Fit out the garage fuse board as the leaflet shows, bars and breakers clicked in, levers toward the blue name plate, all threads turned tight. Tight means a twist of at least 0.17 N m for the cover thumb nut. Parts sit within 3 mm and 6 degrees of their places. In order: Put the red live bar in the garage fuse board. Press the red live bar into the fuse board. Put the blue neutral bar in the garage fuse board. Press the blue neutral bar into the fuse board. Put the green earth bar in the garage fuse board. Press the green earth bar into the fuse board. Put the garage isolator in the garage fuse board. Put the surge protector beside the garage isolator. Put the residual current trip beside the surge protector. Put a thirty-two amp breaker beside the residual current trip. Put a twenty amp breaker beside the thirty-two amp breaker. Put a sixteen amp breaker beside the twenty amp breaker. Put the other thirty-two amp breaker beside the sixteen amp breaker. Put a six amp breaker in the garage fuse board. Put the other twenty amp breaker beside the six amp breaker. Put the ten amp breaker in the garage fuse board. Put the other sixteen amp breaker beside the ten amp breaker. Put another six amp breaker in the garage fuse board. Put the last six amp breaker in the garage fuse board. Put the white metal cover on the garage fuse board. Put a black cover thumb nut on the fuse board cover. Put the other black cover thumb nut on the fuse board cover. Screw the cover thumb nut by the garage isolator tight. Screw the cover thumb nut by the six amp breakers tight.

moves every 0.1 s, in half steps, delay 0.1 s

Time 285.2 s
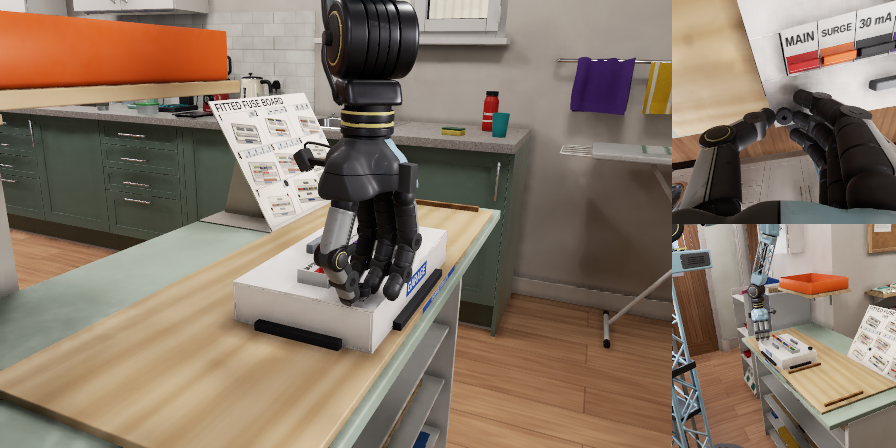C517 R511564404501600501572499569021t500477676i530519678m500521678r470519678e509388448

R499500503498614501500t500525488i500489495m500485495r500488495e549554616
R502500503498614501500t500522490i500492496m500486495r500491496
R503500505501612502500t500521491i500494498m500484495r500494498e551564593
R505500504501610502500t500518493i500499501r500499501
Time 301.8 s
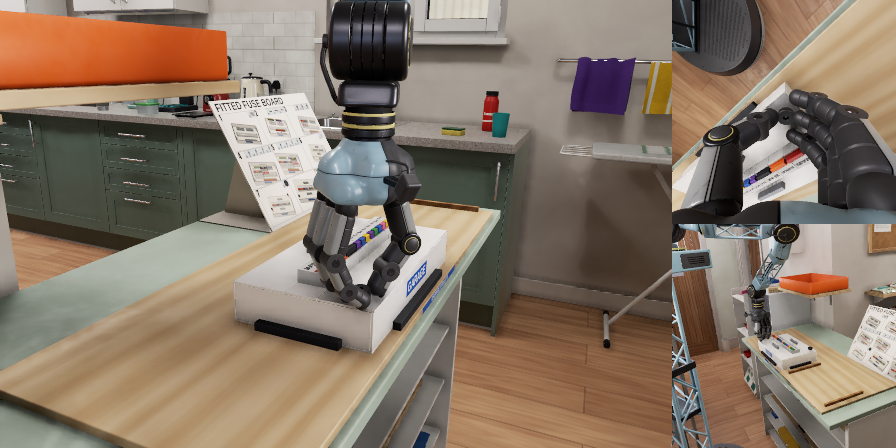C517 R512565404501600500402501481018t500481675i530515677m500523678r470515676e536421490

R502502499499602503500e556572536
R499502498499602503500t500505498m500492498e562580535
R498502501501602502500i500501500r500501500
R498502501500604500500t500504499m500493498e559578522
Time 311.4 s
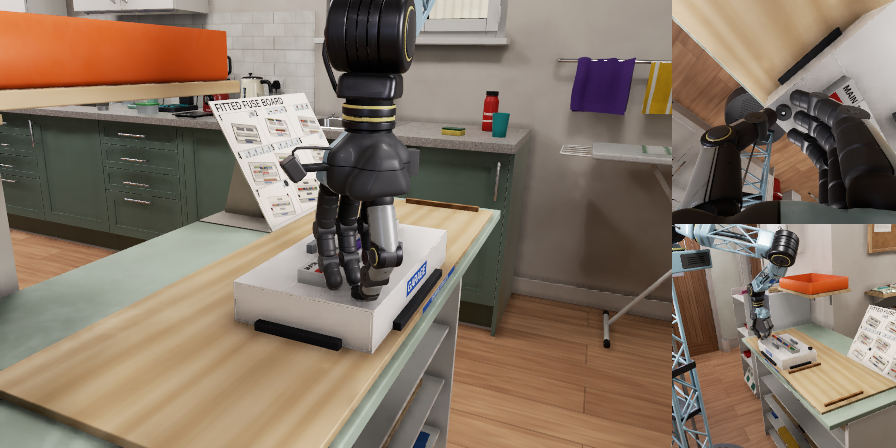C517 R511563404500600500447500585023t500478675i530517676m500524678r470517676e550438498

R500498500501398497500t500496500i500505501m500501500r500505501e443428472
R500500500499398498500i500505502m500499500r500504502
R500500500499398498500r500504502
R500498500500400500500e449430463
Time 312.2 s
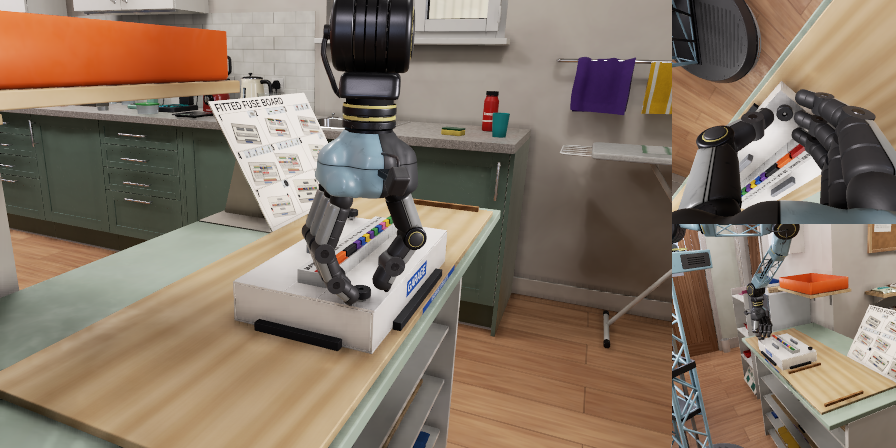C517 R511562404500600501409500459027t500474675i530523678m500524678r470524678e528409482

R501500497499394498500
R500498500502394499500e454442434
R500500500502392499500
R501498497501392497500
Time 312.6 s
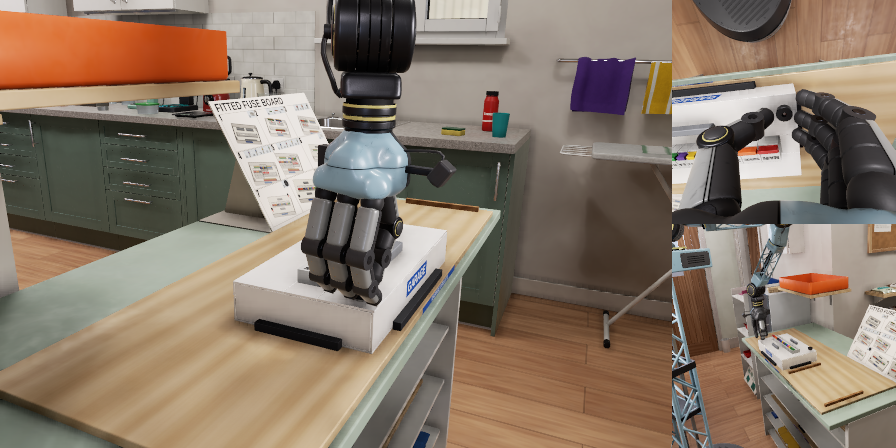C517 R511563404500600500461500408027t500474675i530524678m500524678r470524678e518398469

R500496500501388497500
R502500499500386500500
R500500500500384500500
R500500500502384499500
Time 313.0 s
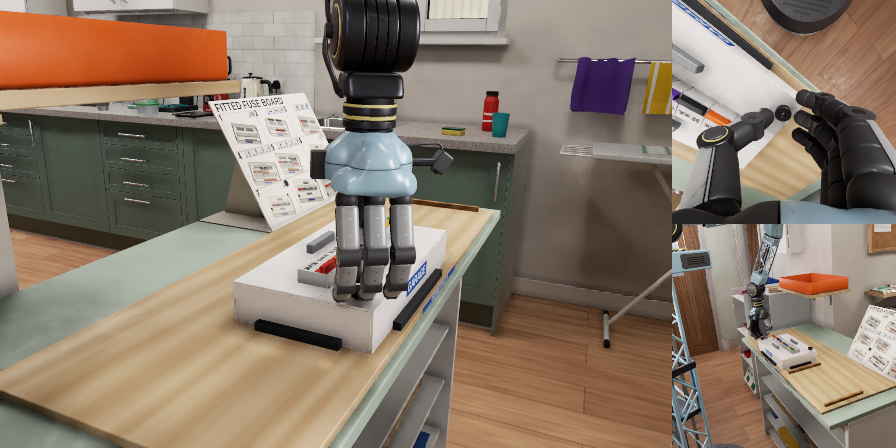C517 R511562404499600500538500408027t500474675i530524678m500524678r470524678e510387450

R500498500502384499500
R502500499502384499500
R500498500502384499500
R500500500502386499500
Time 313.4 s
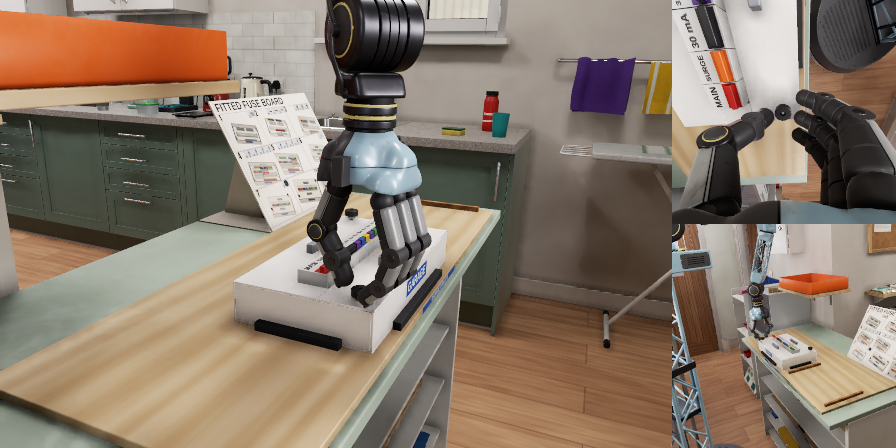C517 R511562404500600500594500465027t500474675i530524678m500524678r470524678e504380429

R499500498502400499500
R500500500502424499500e495494470
R499498503500454500500
hold
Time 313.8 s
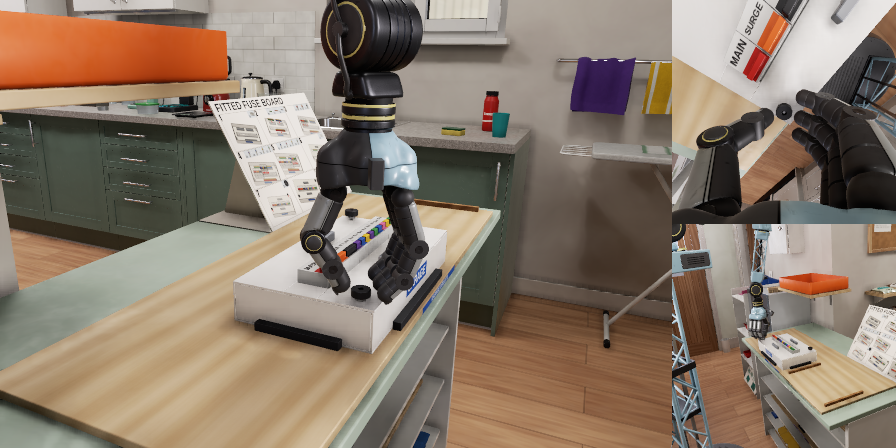C517 R511562404500600500598500520027t500474675i530524678m500524678r470524678e503378422

R501500502500496500500
hold
hold
R500506500t500501501i500498501m500497500r500497500
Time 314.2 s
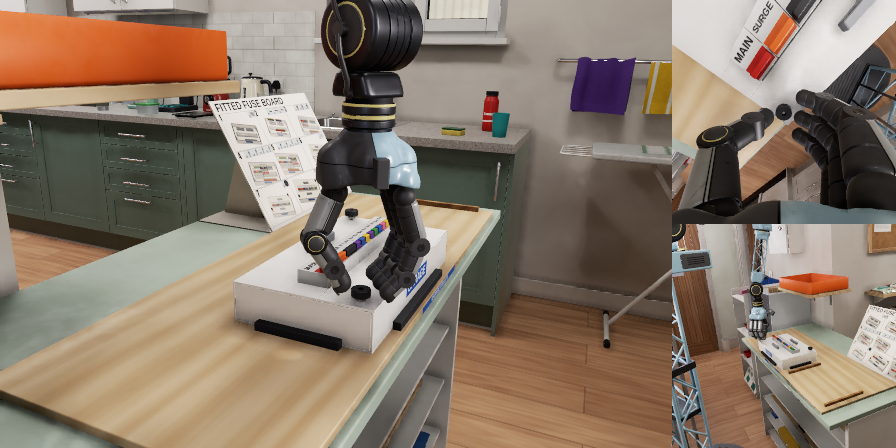C517 R511562404500600500598500522027t500474675i530524678m500524678r470524678e503378421

R498512501t500504501i500496501m500495500r500495500
R499514498t500504500i500495500m500495500r500495500
R497512499500504500500t500501500i500499500m500499500r500499500
R500508500500522500500t500506498i500497499m500496499r500497499
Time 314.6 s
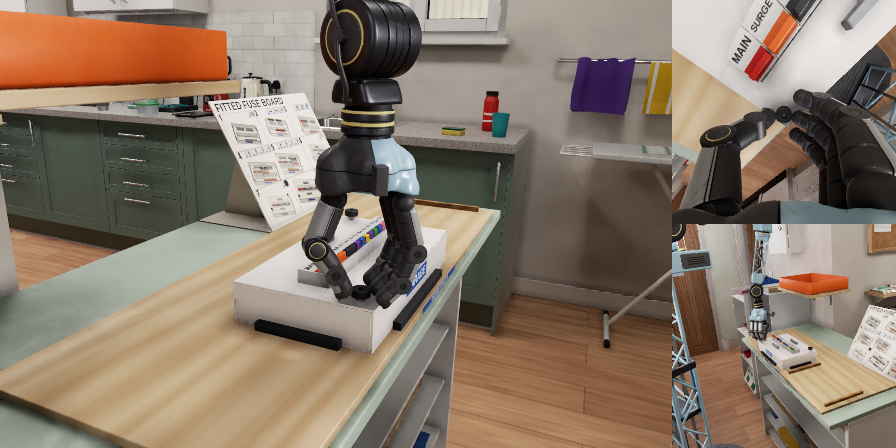C517 R511564404500600500598500521021t500477676i530520678m500521678r470519678e502381421

R498504501500548500500t500514494i500493497m500492497r500494497
R499500503500580500500t500519492i500490496m500489496r500491496
R501500502500602500500t500516493i500493497
R504500502500614500500t500515494i500496499m500487496r500495499
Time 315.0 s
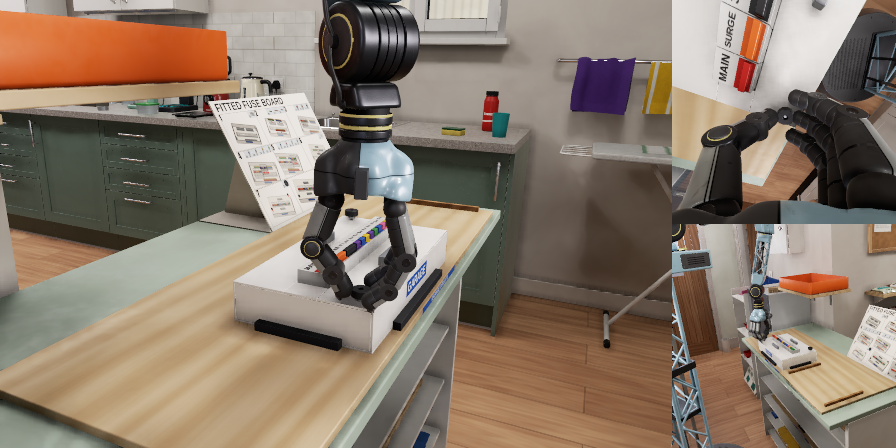C517 R511565404500600500596500472018t500480674i530512675m500521678r470512675e504383431

R504500502498616501500r500498500
R506500501498618501500t500514495
R506500501498618501500t500513495m500488496
R506502501500616500500t500512496i500501501r500501501
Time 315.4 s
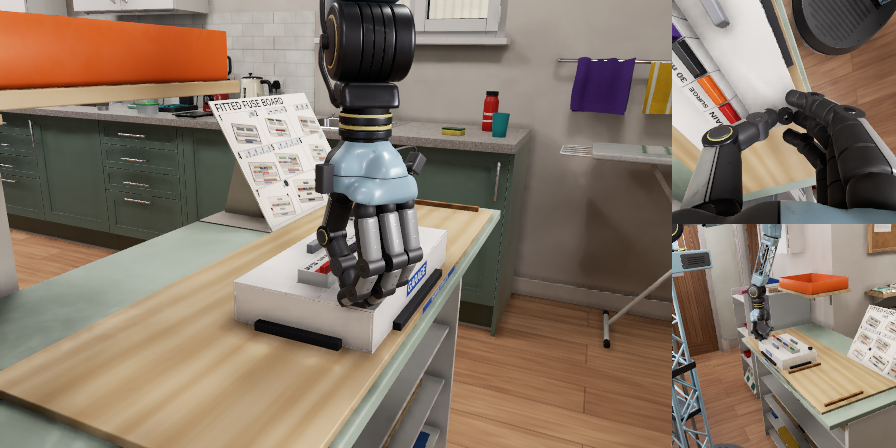C517 R511565404501600500546500411018t500481675i530510675m500522678r470510675e511391454

R504502500501612502500t500509497i500502501m500490497r500502501
R504502500501610502500t500508497i500502501r500502501
R504502500499608503500t500506498i500503501m500491498r500503501
R504502500498608501500t500506498m500492498e556568585
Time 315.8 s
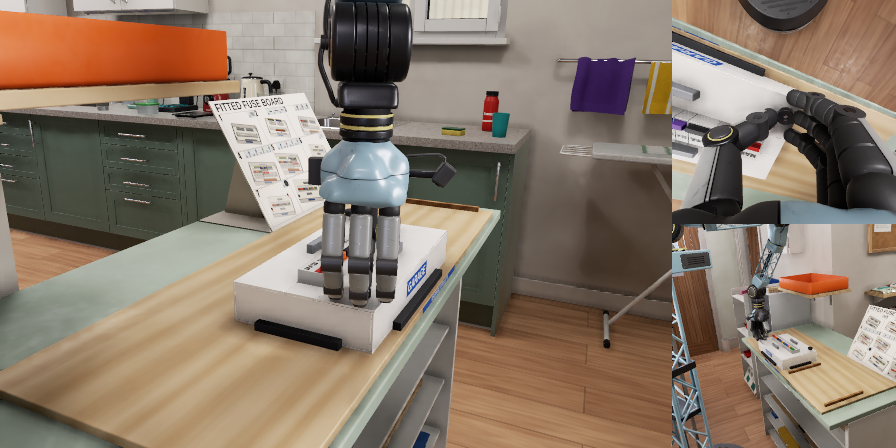C517 R511565404501600500471501404018t500480675i530512676m500522678r470512676e520402472

R504502500498606501500t500505498r500502501
R504502500501606502500e556570567
R503502498501604502500
R503504498501604502500t500505499e556576552
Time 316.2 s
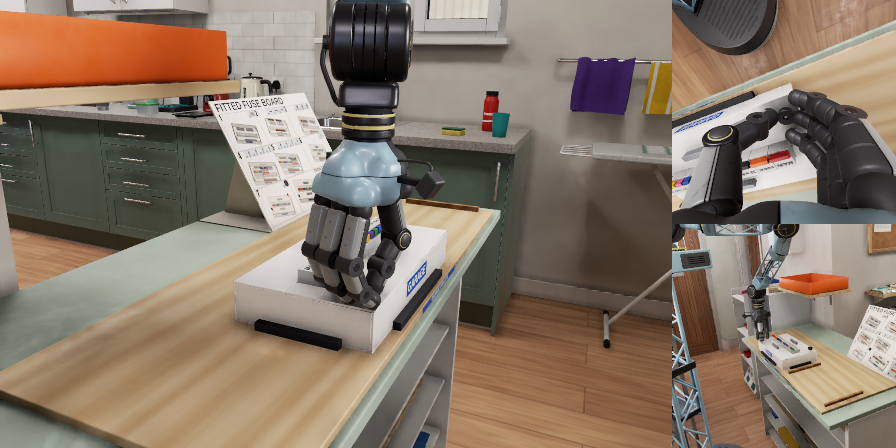C517 R512565404500600500414500448019t500480675i530514676m500522678r470514677e531415485

R502504499499602503500
R502504499499602503500e557574542
R502504499500602500500t500504499e557576535
R500504500500602500500t500501500i500502501m500492499r500502501
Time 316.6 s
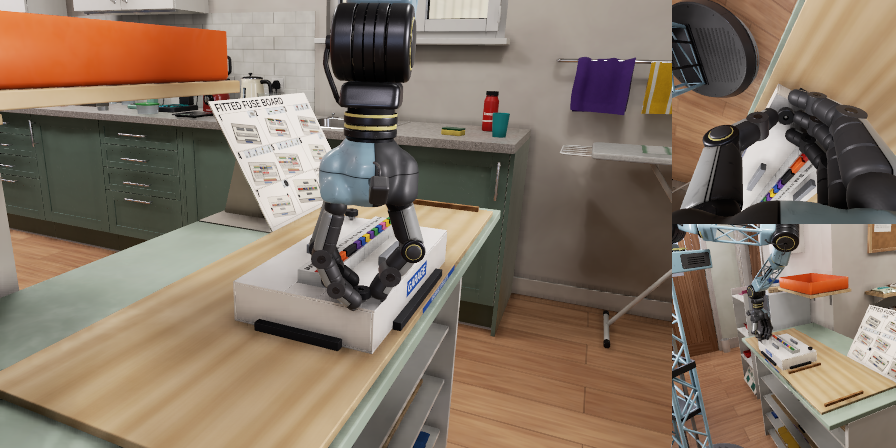C517 R512565404500600500401500516019t500481675i530514676m500522678r470514677e542430494

R500504500500602500500t500500499i500503501m500493499e558578525
R500504500501602502500t500500499r500502501e560582521
R500504500501598502500t500501500i500502501m500495499r500502501
R500504500501590502500t500503499i500501500m500494498r500501500
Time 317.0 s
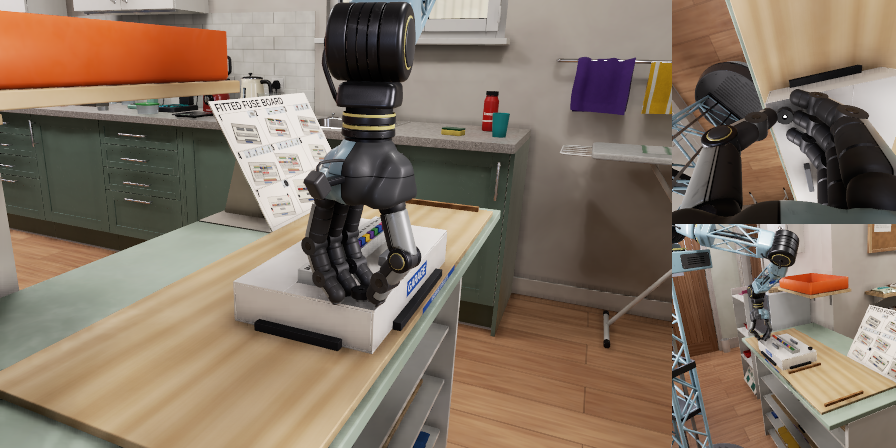C517 R511565403500600500435500576020t500478676i530516677m500521679r470516678e554444498

R500504500500582500500t500506498i500498499m500492497r500499499e534546505
R500504500500576500500r500498499e517524501
R498504501501568502500t500507498r500498499e504508500
R500504500501554502500t500509497i500497499m500491497r500497499
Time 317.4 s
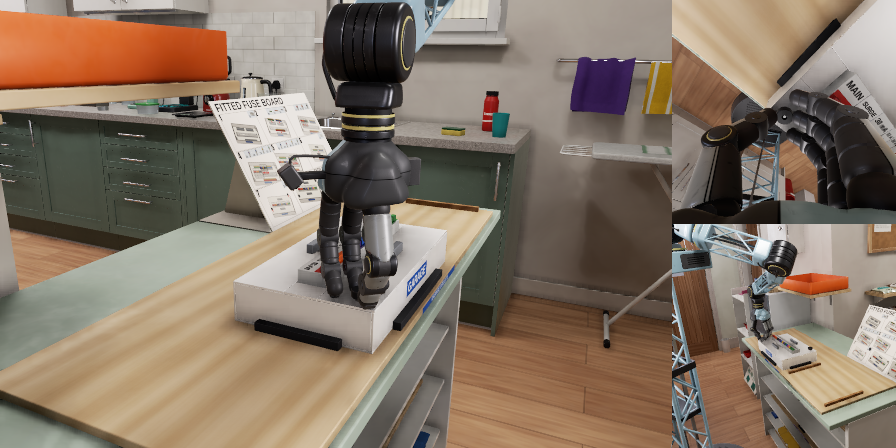C517 R511565403500600500483500599018t500479675i530515677m500521678r470515677e558450499

R501504502500530500500e504508500
hold
hold
R499498503501498502500t500507498m500493498
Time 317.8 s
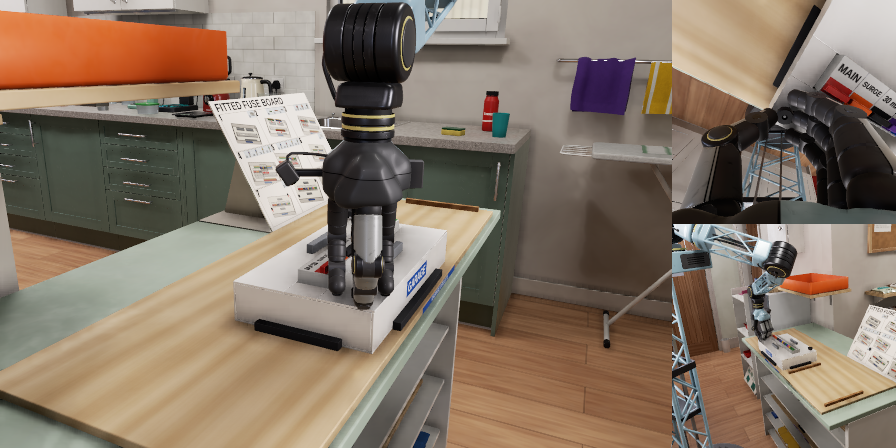C517 R511565403501600500496500600018t500479675i530513676m500521678r470512676e559451499

R500494504501492502500t500503499m500497499
R500488504500476500500t500500499i500501500m500500499r500501500
R499486503502456499500t500500499m500501500
R498488501502428499500t500500499i500502500r500502500e458442493
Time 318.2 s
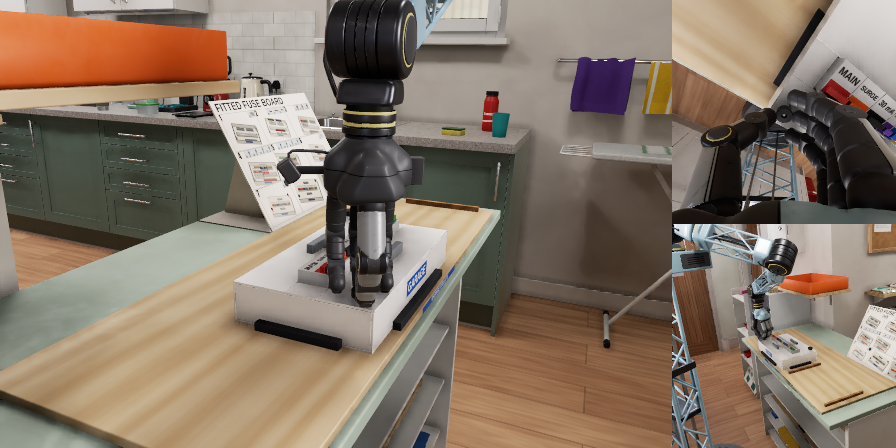C517 R511563404500600500481500598020t500478675i530513676m500521678r470513676e556446499

R499494498500408500500t500499500i500502500m500502500r500502500e448432485
R500498500500400500500t500497501i500506501m500503500r500506501e445428480
R498498501500398500500t500496501i500508501m500503500r500508501
R500500500501398497500i500507501m500501500r500508501e444430471
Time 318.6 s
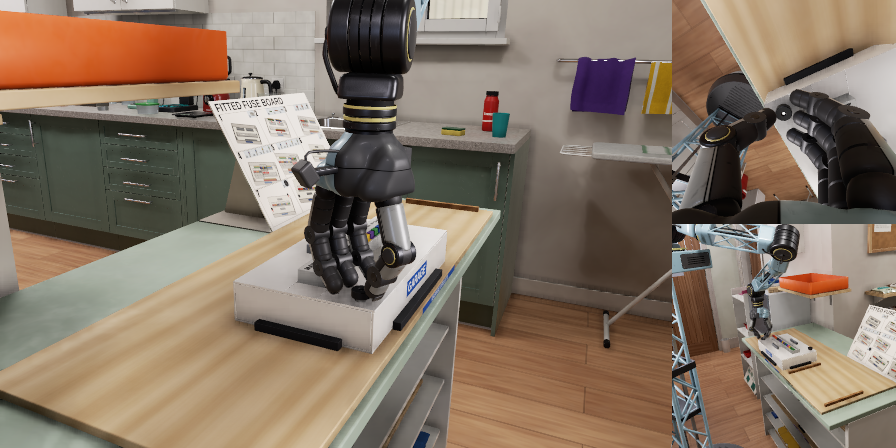C517 R511563404499600501425499566024t500476676i530519677m500524678r470518677e545432496

R499498498501398497500i500505501
R499500498499400498500i500503501r500503501e449436464
R500498500499400498500
R501500502501400497500e452438457
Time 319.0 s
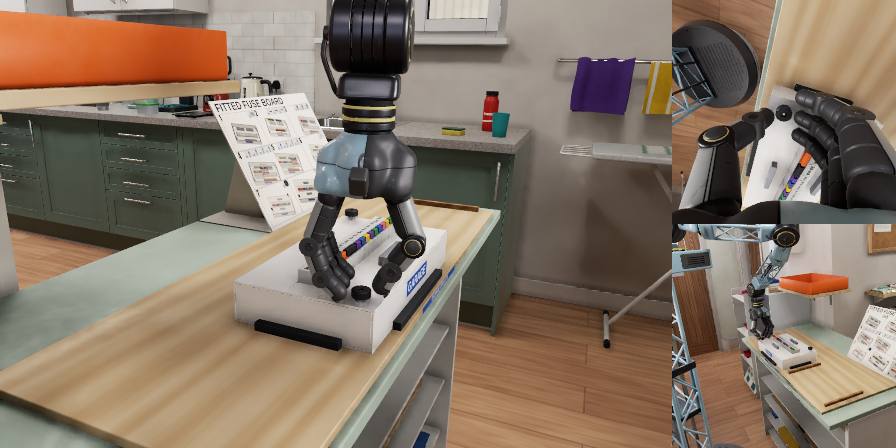C517 R511563404500600500400500501026t500474676i530523678m500524678r470524678e534418488

R500498500502396499500
R499498498500396500500
R499498498499394498500e452436443
R500498500501394497500
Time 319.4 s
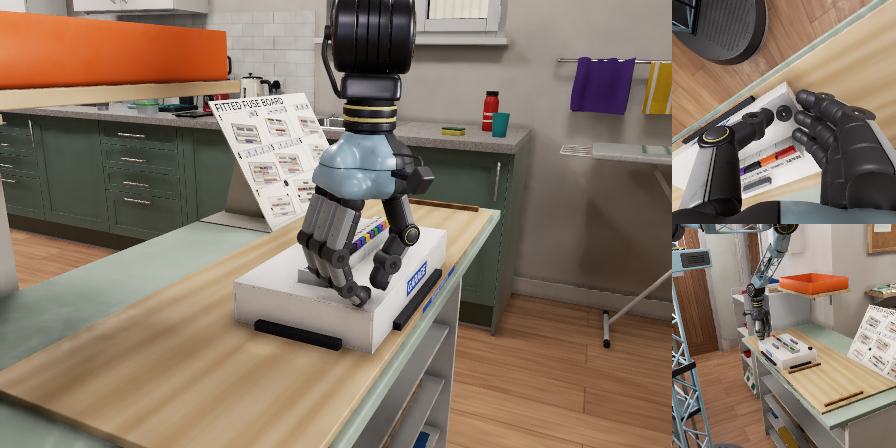C517 R511563404500600500425500434026t500474676i530524678m500524678r470524678e524405478

R502500499501394497500
R501498497502392499500
R499498498502390499500e455440417
R500498500502386499500
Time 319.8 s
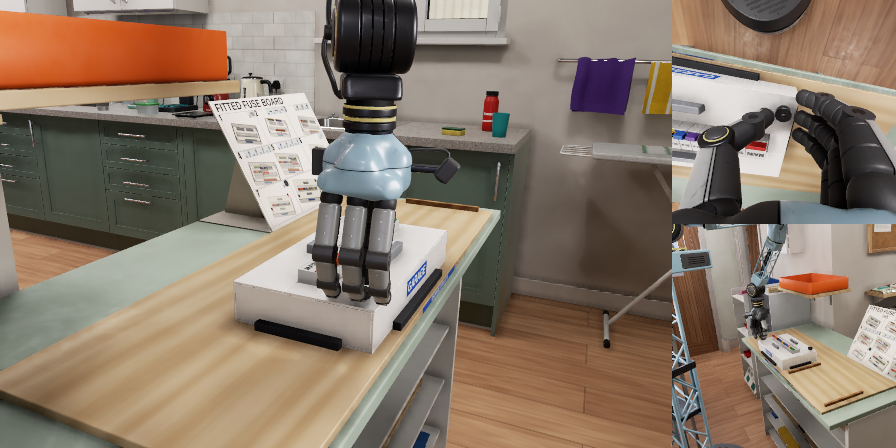C517 R511563403500600500491500400026t500474676i530524678m500524678r470524678e515393462

R501500502501384497500
R502500499501384497500
R499498498500384500500
R500498500500384500500
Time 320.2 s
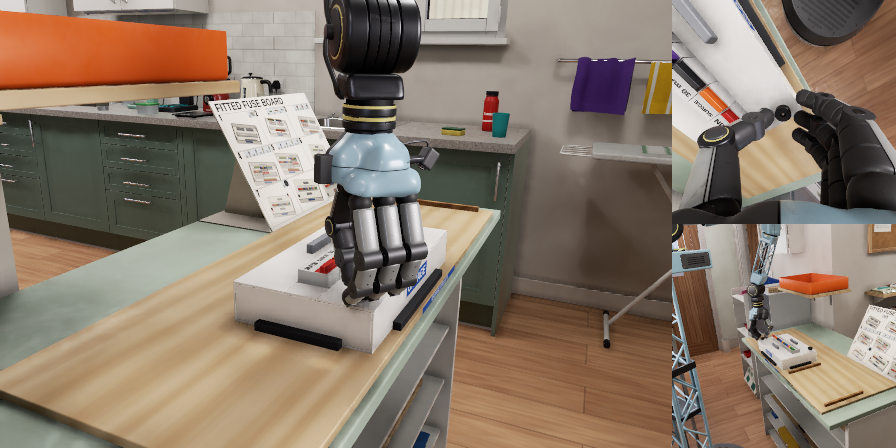C517 R511563403500600500566500425026t500474676i530524678m500524678r470524678e507384442

R502500503502384499500
R498500501502384499500
R499500498502394499500
R500498500502414499500e492492446
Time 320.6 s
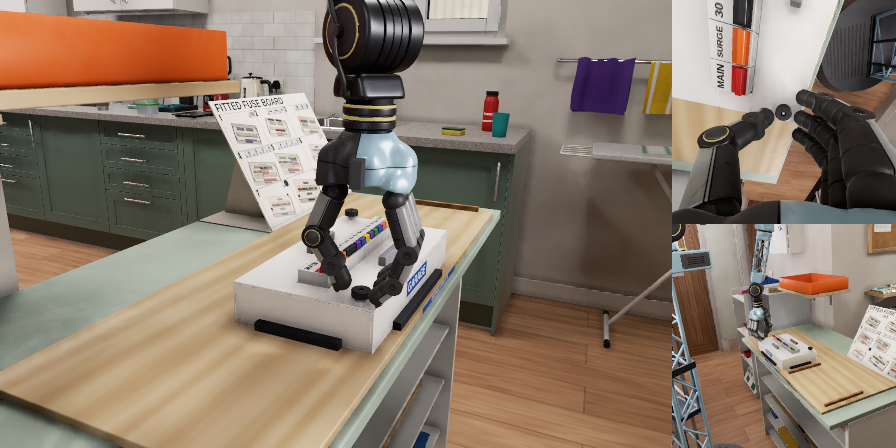C517 R511563404500600500600500495026t500474676i530524678m500524678r470524678e503379424

R501500502502442499500
R501500502500472500500
hold
R500500500500500500500
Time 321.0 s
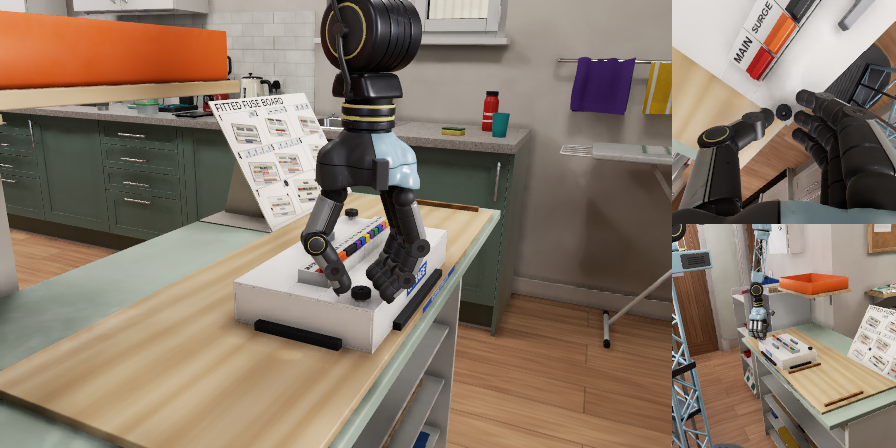C517 R511562404500600500598500521026t500474676i530524678m500524678r470524678e503379421

hold
Rt500501500m500499500r500499500
R499506498t500504500i500496500m500496500r500495500
R496512498t500505500m500495500
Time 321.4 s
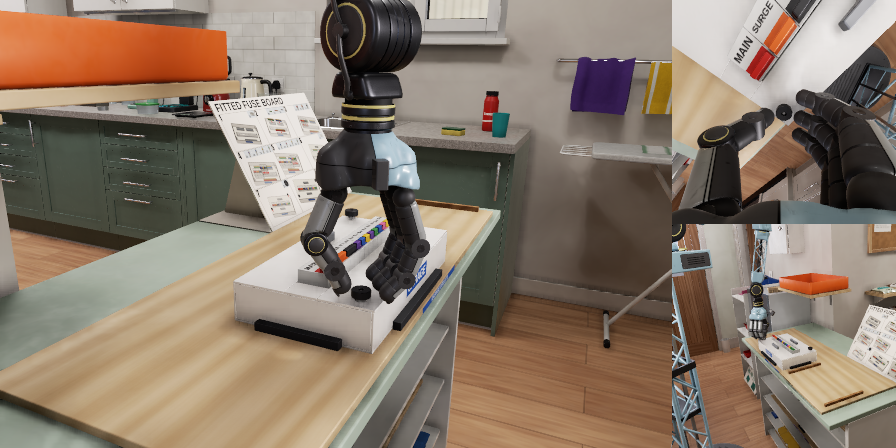C517 R511563404500600500598500521024t500475676i530523678m500523678r470523678e503379420

R496514500t500505500i500496500m500495500r500495500
R496512500t500505500i500496500m500499500r500495500
R498508501501518502500t500499500i500496500m500499500
R498506501500542500500t500507497i500497499m500494498r500496498
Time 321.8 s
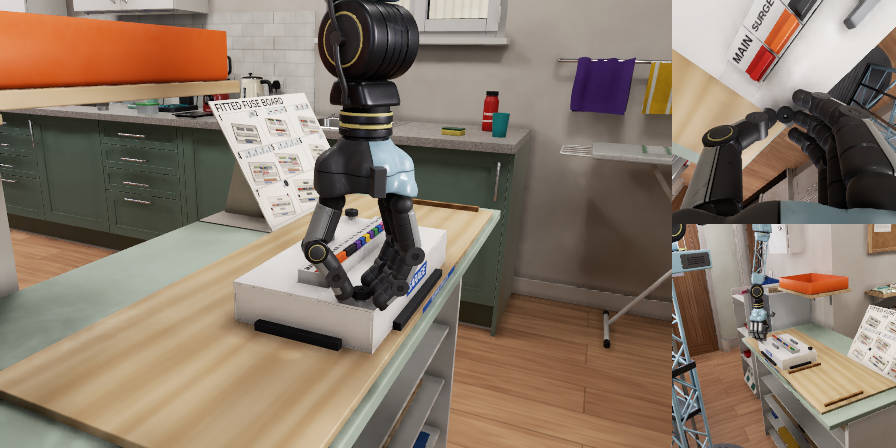C517 R511565404500600500598500518020t500479676i530518678m500523679r470517678e502381420

R499504503500574500500t500518492i500493497m500487496r500492496
R500504504500598500500t500527487i500489495m500483494r500488495
R502502503499614503500i500490496m500482494r500490496
R505502504498618501500m500480493e527534615
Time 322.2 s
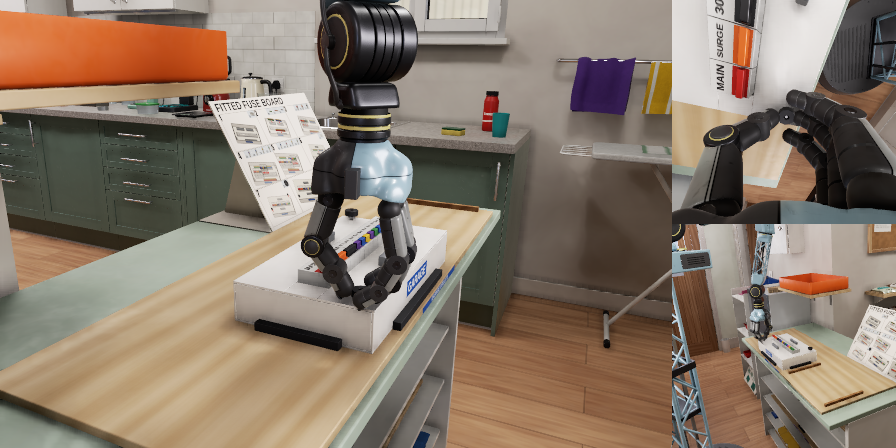C517 R510565404500600501591500458017t500483674i530508674m500523678r470506674e504383433

R507504503498618501500t500522489
R506504501500618500500t500520490i500499500
R507504500500618500500t500519492i500501501m500482495r500501501
R507504500498618501500t500518492m500481494
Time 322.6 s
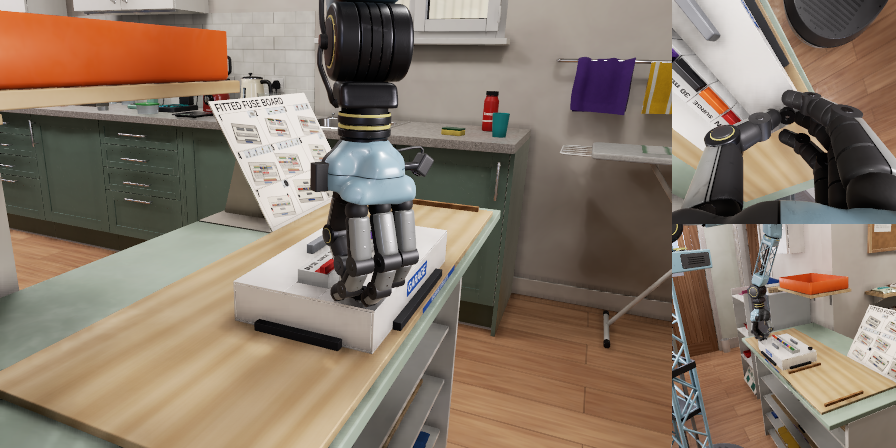C517 R511565405501600501532500405017t500484674i530506673m500524678r470504673e511391455

R506504499499616503500t500517493
R506504499499616503500t500515494i500502501m500483495r500502501e558576601
R505504497501612502500t500514494m500484495
R505504497500610500500t500513495i500503501m500484496r500503501
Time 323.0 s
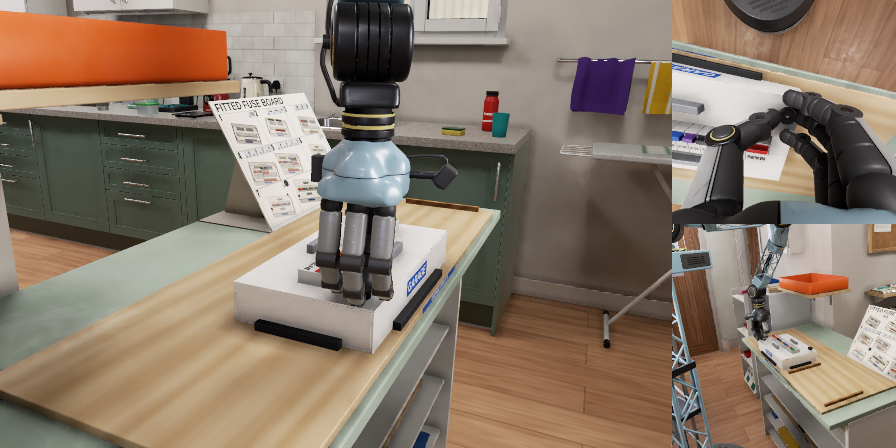C517 R512565405500600500456500410017t500484674i530508674m500524679r470506674e522404475

R502504496500608500500t500512495m500484496e559578572
R501504497499610503500t500511496
R501506497499608503500m500484495
R501506494499606503500m500481494r500501501e556578548
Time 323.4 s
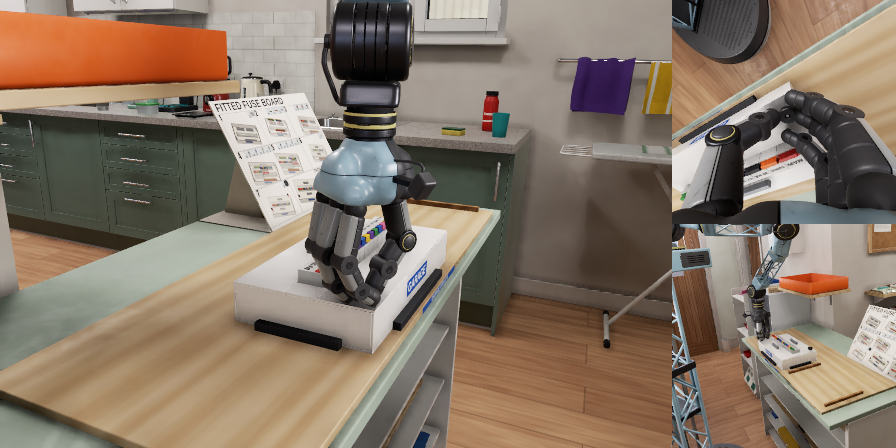C517 R512565405500600500407500463017t500484675i530509675m500524679r470507674e533417487

R502506492500604500500t500511496i500501501m500483495
R500504493500604500500e558578539
R499504498500604500500t500510496m500486496r500501500
R499506498501594502500t500510496i500501500e554574525
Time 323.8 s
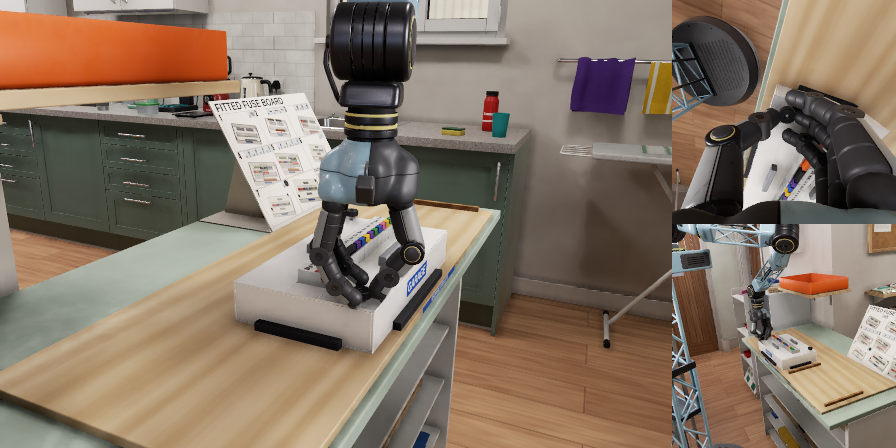C517 R512565404501600500405501532017t500483675i530510676m500523679r470509675e544431495

R497506495501576502500t500509496m500485495r500501500
R494504494501548502500t500508497i500501500m500487496
R495504496500522500500t500509496m500486495
R497504499t500511496m500485495
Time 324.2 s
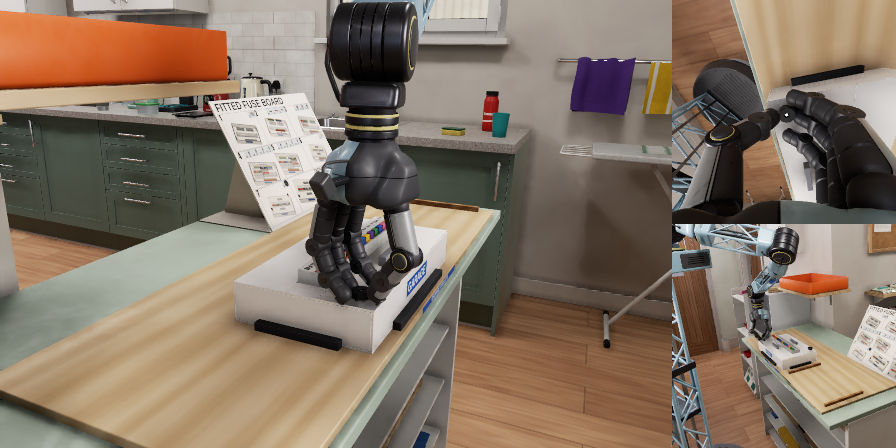C517 R512565404500600500423500564018t500482675i530511676m500523679r470509675e550439497

Rt500512495i500499500m500484495r500499500
R497504499t500513495m500483495r500498500
hold
hold
R496504498498524501500t500512496m500484495r500501500e518524506
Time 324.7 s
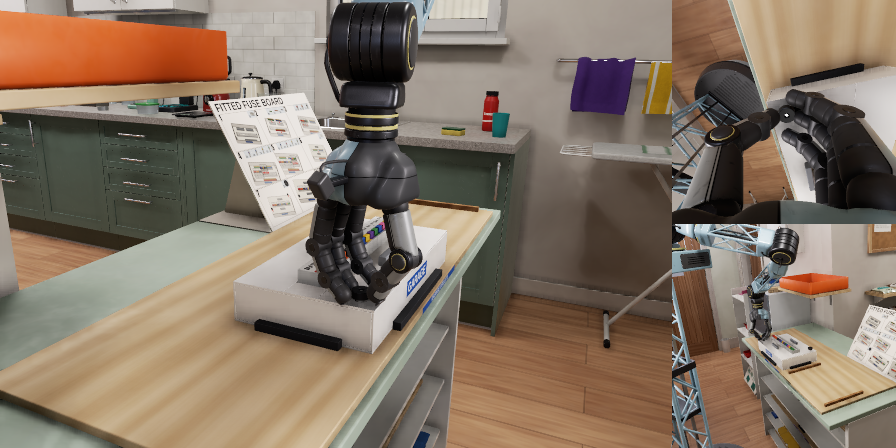C517 R512565404500600500423500564017t500483675i530510676m500523679r470508675e550439497

R496504498498548501500t500511496m500486496
R496504498500568500500e544560510
R494504499500578500500t500510496i500501500e541558505
R493504497500582500500m500485495r500501500e524536501
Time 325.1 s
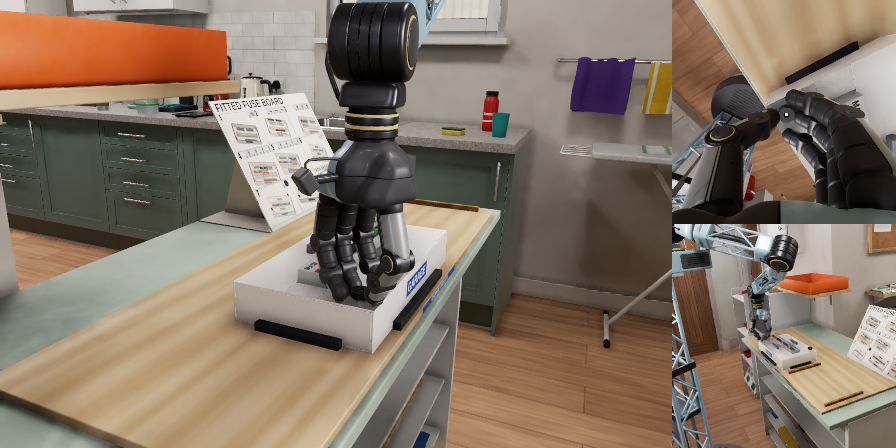C517 R512565403501600500454500589017t500483675i530511676m500523679r470509675e557448499

R492504498501578502500e502508499
R490504499501556502500e492494498
Rm500485495
Rt500512496i500499500m500484495r500499500
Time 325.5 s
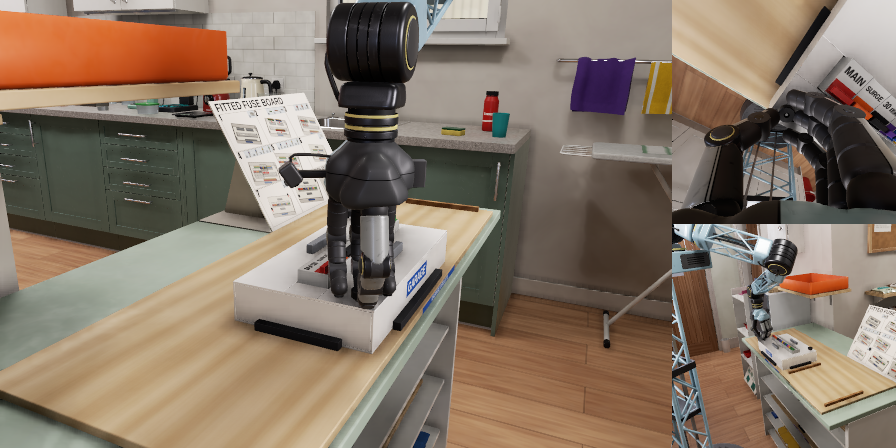C517 R512565403501600500490500600017t500482675i530511676m500523679r470509675e557449499

hold
Rt500513495
Rt500512496m500486496
hold
Rt500510496i500501500r500501500
Rt500509496m500487496
Rt500506498m500492498
R495506503t500501500i500499500m500499500r500499500
Rt500499500i500499500m500501500r500499500
R495504503i500501500r500501500
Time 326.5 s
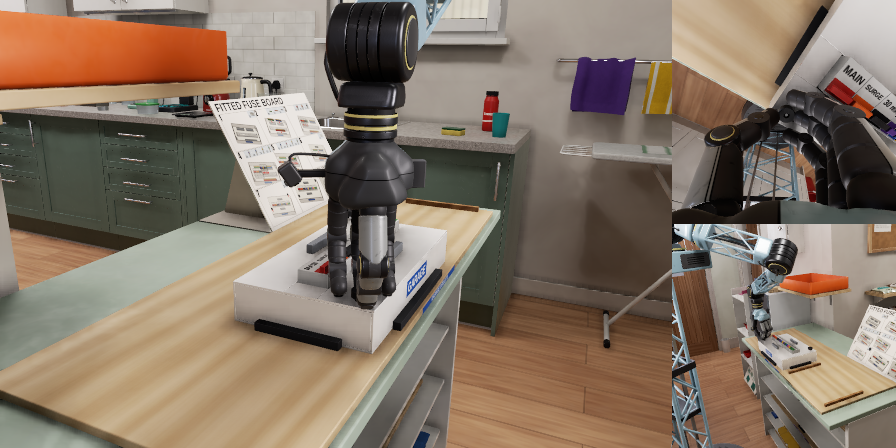C517 R512565403500600500490500600019t500481676i530511676m500523679r470509675e556449499

R495498503t500499500m500501500
R497490502t500499500i500502500m500502500r500502500
R498478501t500496500i500505500m500505500r500505500
R498468501t500492500i500511502m500507500r500512502
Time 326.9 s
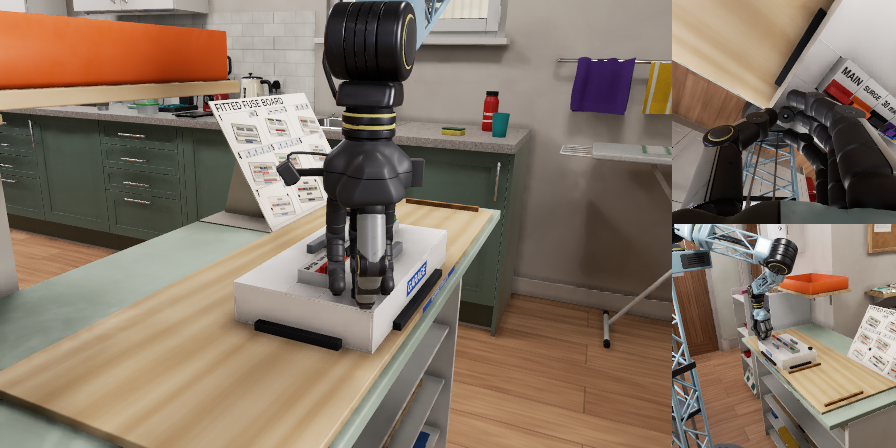C517 R511564403500600500490500600023t500479676i530512676m500525679r470510675e556447499

R501464502t500491500i500513502r500515502
R501466502500498500500i500510502m500502500r500512502
R500468504500492500500i500506501m500499499r500507501e502476511
R500466512500480500500e500466512
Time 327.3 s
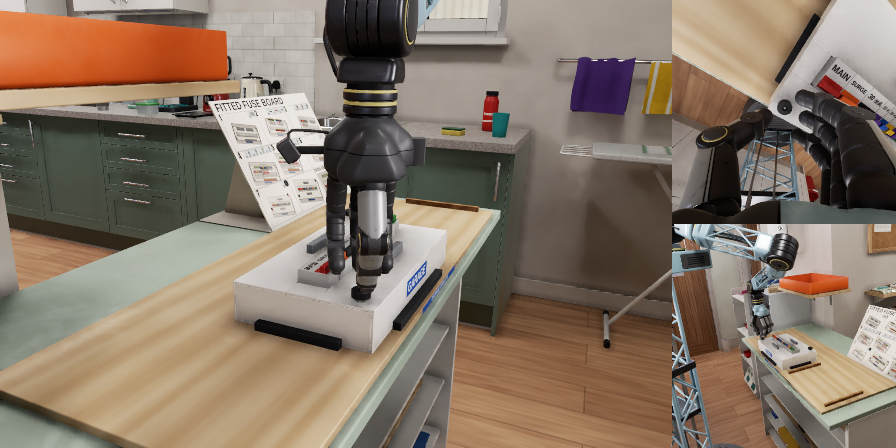C517 R511557403500600500490500599037t500471676i530525678m500531679r470525677e556442501

R499468522499466498500i500502500m500497499e500452514
R498478534500450500500m500498500r500501500e499438517
R499490543500436500500e498432515
R500498549499424498500e497428514
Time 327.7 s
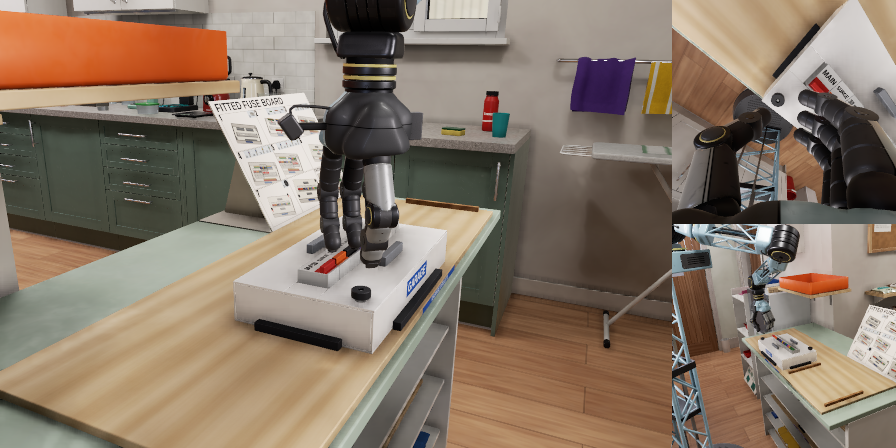C517 R511552408500600500463500593035t500470676i530527678m500528678r470527678e556431504

R499500555501418497500e495426510
R498500558502416499500e493422507
R498500558500416500500e495428503
R497500556499418498500e494428501
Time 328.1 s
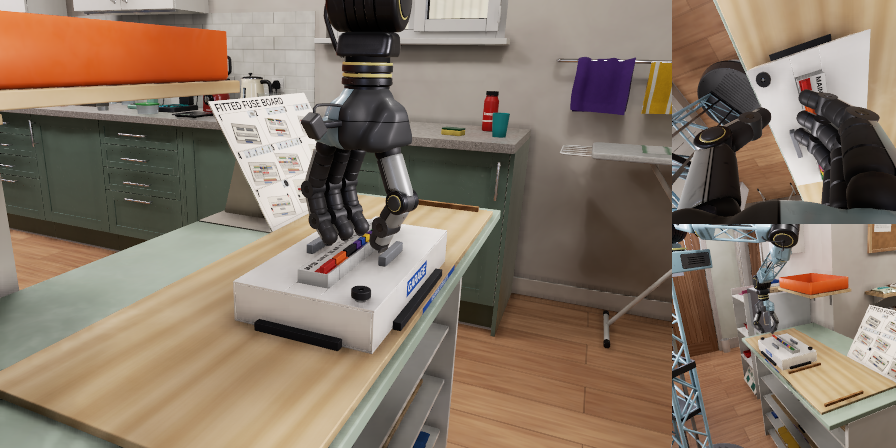C517 R511552419500600500419500559035t500470676i530527678m500528678r470527678e555416505

R499500555499418498500e492434498
R498500553500418500500e492436495
R500500552500420500500e494442494
R499500555500420500500e492442491
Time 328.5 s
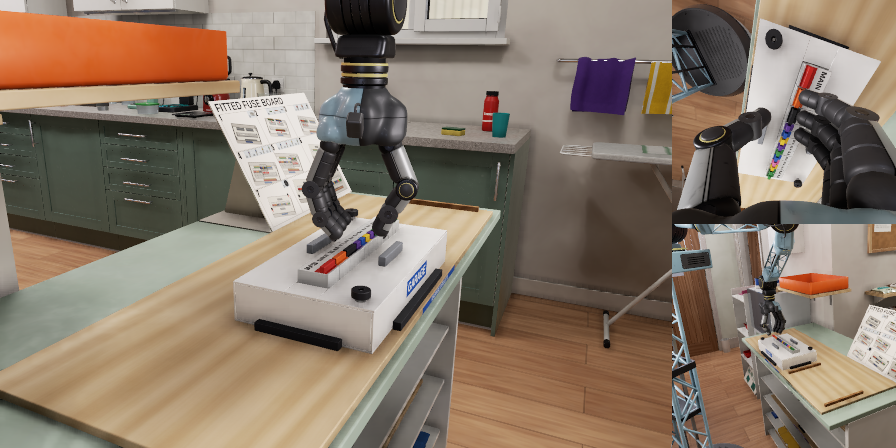C517 R510552430500600500400500505035t500470676i530527678m500528678r470527678e554403505

R499500555501420497500e492446491
R498500553501420497500e491448489
R500500549500422500500e494452490
R501500551500422500500e493454488
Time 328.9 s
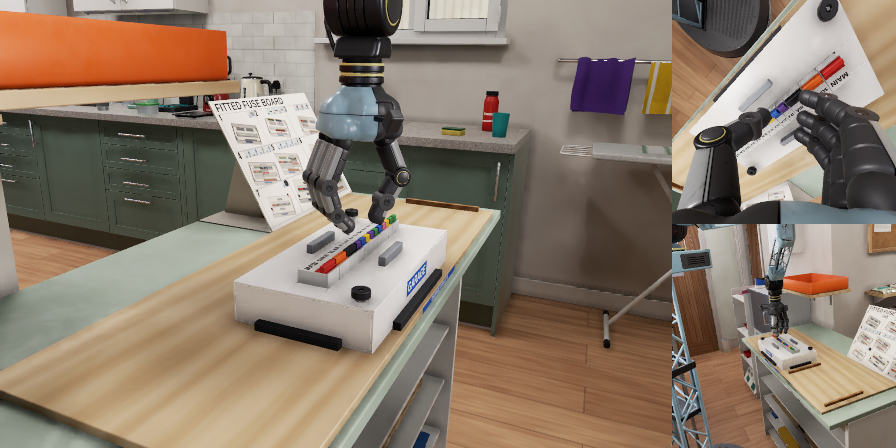C517 R510552441501600500413500451035t500470676i530527678m500528678r470527678e552393503

R501500551500422500500e492458486
R498500550502424499500e488460484
R500500549502426499500e480454475
R499500548501426497500e480458475
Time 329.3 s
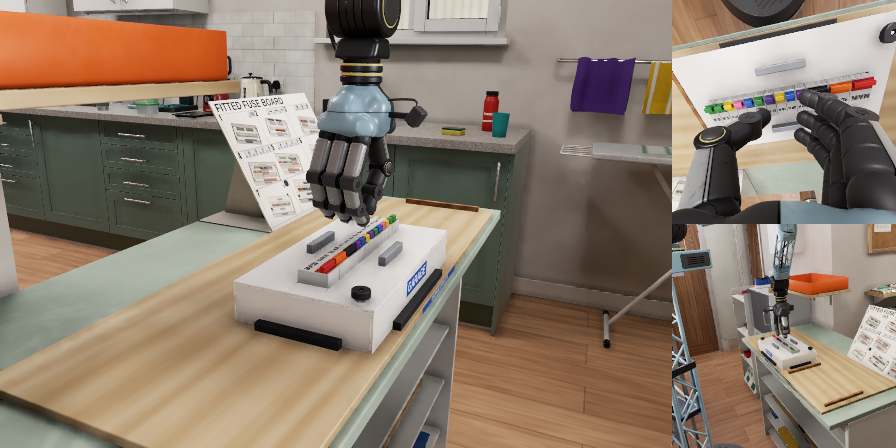C517 R510552451500600500450500414035t500470676i530527678m500528678r470527678e550384499

R500498549499428498500e483464477
R501500547500428500500e492474486
R502500548500430500500e497478492
R501502547502432499500e500486496
